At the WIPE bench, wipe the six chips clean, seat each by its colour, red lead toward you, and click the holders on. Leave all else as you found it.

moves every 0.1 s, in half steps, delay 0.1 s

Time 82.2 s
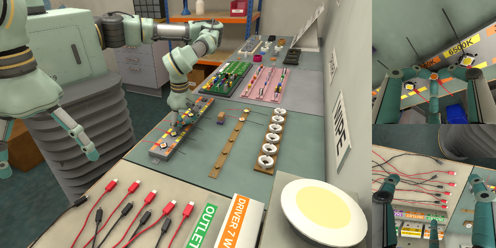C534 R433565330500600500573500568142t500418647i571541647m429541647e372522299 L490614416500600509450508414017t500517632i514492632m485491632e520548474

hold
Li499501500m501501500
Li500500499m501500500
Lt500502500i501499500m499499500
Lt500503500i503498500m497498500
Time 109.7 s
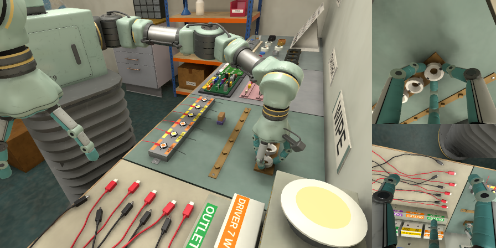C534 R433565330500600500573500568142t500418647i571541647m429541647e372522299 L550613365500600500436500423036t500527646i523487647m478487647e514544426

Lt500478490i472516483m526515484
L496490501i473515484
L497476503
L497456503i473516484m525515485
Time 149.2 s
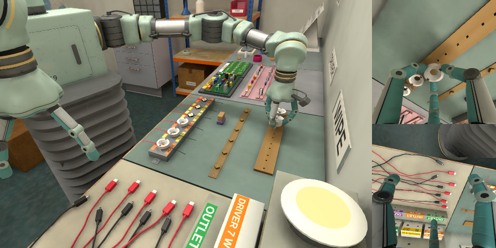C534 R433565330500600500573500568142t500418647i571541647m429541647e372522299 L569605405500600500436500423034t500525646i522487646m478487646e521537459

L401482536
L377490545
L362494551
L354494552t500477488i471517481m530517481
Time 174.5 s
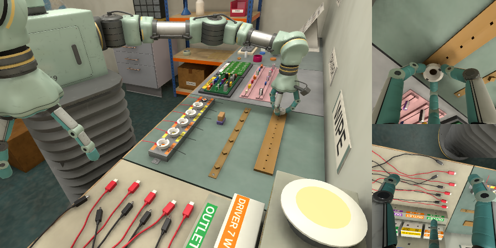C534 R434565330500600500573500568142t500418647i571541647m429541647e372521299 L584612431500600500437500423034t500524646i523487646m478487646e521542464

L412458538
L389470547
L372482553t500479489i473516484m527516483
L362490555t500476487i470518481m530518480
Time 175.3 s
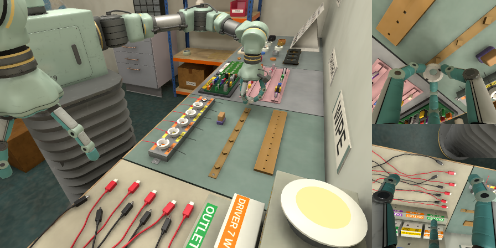C534 R433565330500600500573500568142t500418647i571541647m429541647e372522299 L550605446501600500437501423034t500523645i523487645m479487645e509538506

L355496558
L357498558
L366498554
L380496549
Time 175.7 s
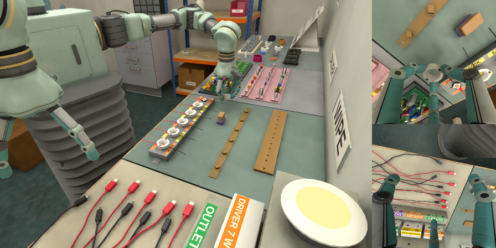C534 R433565330500600500573500568142t500418647i571541647m429541647e372522299 L529606455501600500437501423033t500523645i523487645m479487645e499538521

L404496539t500474486i467520478m532519478
L427496530t500480491i473516485m526516485
L455498518t500481491i474515486m525515486
hold
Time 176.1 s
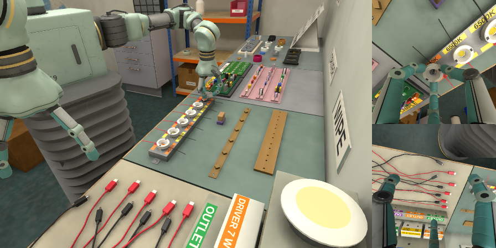C534 R433565330500600500573500568142t500418647i571541647m429541647e372522299 L514605461501600500437501423034t500523646i523487646m479487646e492538528

hold
hold
hold
hold
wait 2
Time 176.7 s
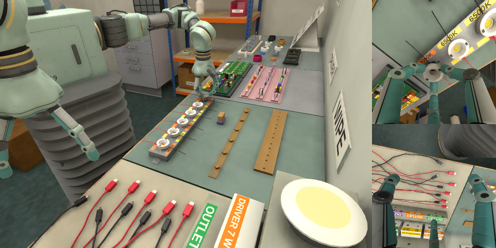C534 R433565330500600500573500568142t500418647i571541647m429541647e372522299 L512606462500600500437500423034t500524646i523486646m478487646e491538529

hold
L500498500
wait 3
L498500498500502502500
L498504498501502504500
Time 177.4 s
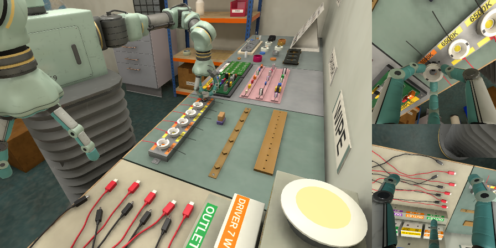C534 R433565330500600500573500568142t500418647i571541647m429541647e372522299 L513606462500600500437500423034t500524646i523486646m478487646e491538529

L498510498
L498512498501502504500
L498516498
L498518500
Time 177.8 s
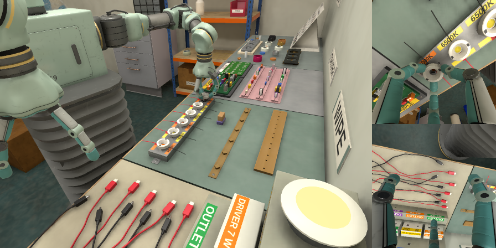C534 R433565330500600500573500568142t500418647i571541647m429541647e372522299 L513607462498600501436499423034t500524646i523486646m478487646e492538528

L498522500
L498526500t500479490i473517484m527515484
L498530500t500476488i470519481m531517481
L498532500t500474486i467521477m534519477
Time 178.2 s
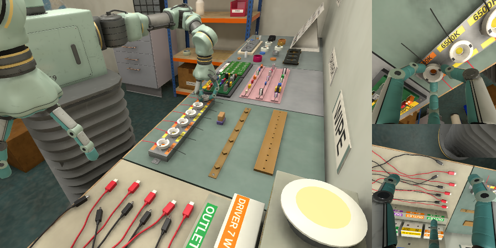C534 R433565330500600500573500568142t500418647i571541647m429541647e372522299 L513611461498600501435499424034t500523646i522487645m478487645e493538527

Lt500472485i466520477m534521476
hold
L498522502t500473485m534521476
hold
hold
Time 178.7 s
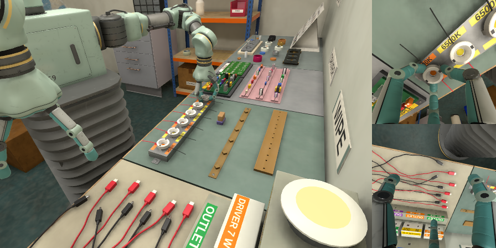C534 R433565329500600500573500568142t500418647i571541647m429541647e372522299 L513611461498600500435499424033t500522645i522486645m478486645e493539527

L498514502
L498506502
L498498500
L498492500
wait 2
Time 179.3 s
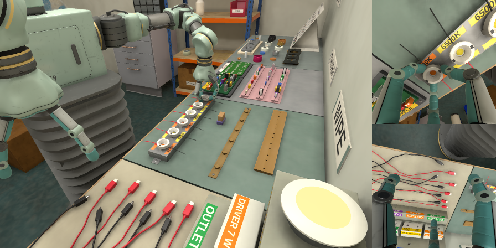C534 R434565330500600500573500568142t500418647i571541647m429541647e372522299 L513611461498600501435499424033t500523645i522487645m478486646e493538527

hold
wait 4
Lt500485494i481511491m519512491
Lt500499500i499500500m501500500
Lt500501500i501499500m499499500
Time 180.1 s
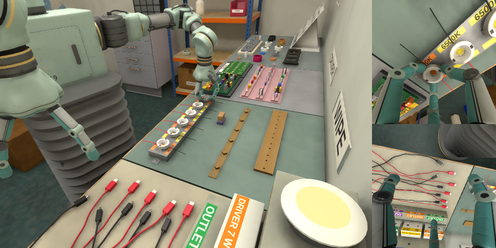C534 R433565330500600500573500568142t500418647i571541647m429541647e372522299 L513611461498600501435499424035t500524646i523486646m478486646e493538527

Lt500502500i502499500m498499500
Lt500503499i502499499m498499499
Lt500503500i502499500m498499500
L496496501t500503500i502499500
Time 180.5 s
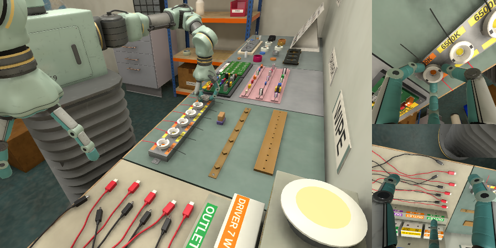C534 R433565330500600500573500568142t500418647i571541647m429541647e372522299 L513610461498600501435499424042t500527645i526484645m475484646e493538527

Lt500503500m498499500
Lt500504500m498499500
Lt500503501i502500501m498500500
L498490500t500503501m498500500
L498480500
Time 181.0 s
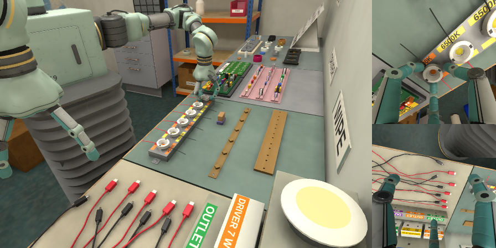C534 R433565330500600500573500568142t500418647i571541647m429541647e372522299 L513610461498600501435499424046t500531646i527484646m473483646e493538527

Re502502500 L498460500e498506500
L498440500
L497420505
L494404511
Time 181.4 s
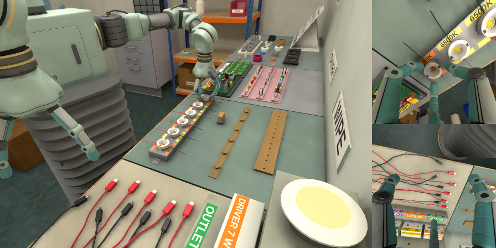C534 R433565330500600500573500568142t500418647i571541647m429541647e372522299 L513604461498600501435499424049t500533646i528484646m472484646e492539528

L493396516
L494396520
L494408520
L496426517
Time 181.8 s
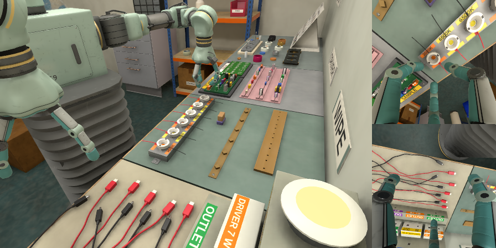C534 R433565330500600500573500568142t500418647i571541647m429541647e372522299 L512589464498600500435499424049t500533646i528484646m472484646e490538530

L494450511
L495470507
hold
hold
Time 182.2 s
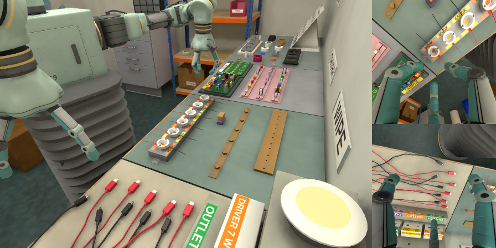C534 R433565330500600500573500568142t500418647i571541647m429541647e372522299 L512582466498600501435499424049t500533646i528484646m472484646e490537530

hold
hold
hold
hold
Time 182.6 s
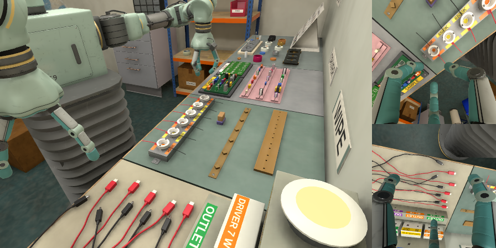C534 R433565330500600500573500568142t500418647i571541647m429541647e372522299 L512582466498600501435499424049t500533646i528484646m472484646e490537530

hold
hold
hold
hold
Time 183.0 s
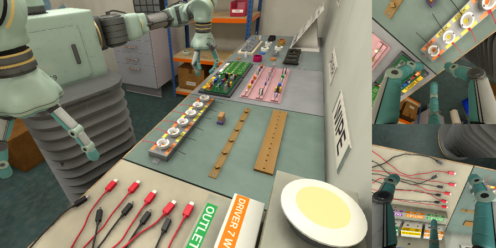C534 R433565330500600500573500568142t500418647i571541647m429541647e372522299 L512582466498600501435499424049t500533646i528484646m472484646e490537530

done
